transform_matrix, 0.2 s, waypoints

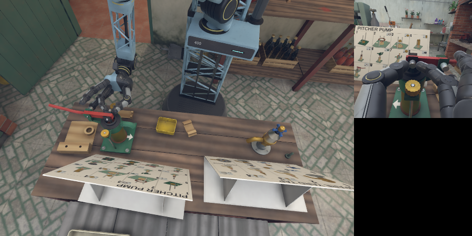R 654 -303 195, 98 18 0, 18 -98 0, 13, tips 0 -20 175, 30 95 175, 0 17 178, -30 97 176. Base. Camera 964 27 780, -50 -10 -86, -27 96 5
matrix: -0.005 0.185 0.983 0.654 0.003 -0.983 0.185 -0.303 1.000 0.004 0.004 0.195; gripper: 0.013; thumb: 0.000 -0.020 0.175; index: 0.030 0.095 0.175; middle: 0.000 0.017 0.178; ring: -0.030 0.097 0.176
base: 0.000 0.000 0.000

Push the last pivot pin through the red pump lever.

matrix: -0.005 0.183 0.983 0.655 0.003 -0.983 0.183 -0.303 1.000 0.004 0.004 0.195; gripper: 0.028; thumb: 0.000 -0.029 0.175; index: 0.030 0.111 0.167; middle: 0.000 0.026 0.178; ring: -0.030 0.112 0.167
